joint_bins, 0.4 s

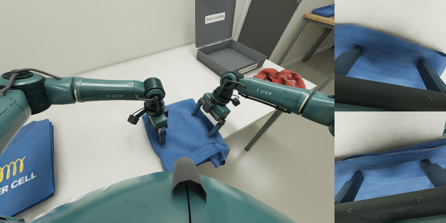R joints 73 29 -91 73 -79 72 -83, 492 -99 823, -20 33 -92, -85 -53 -1, 110. L joints 75 27 -97 95 -104 79 11, 440 87 822, 0 1 -100, 86 52 0, 110. Torso joints 398. Base. Head 6 49. Camera 106 8 1323, 66 7 -75, 10 -99 0

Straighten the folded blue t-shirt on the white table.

129 128 128 126 129 132 115 254 127 126 128 135 124 129 147 255 128 128 128 128 128 128
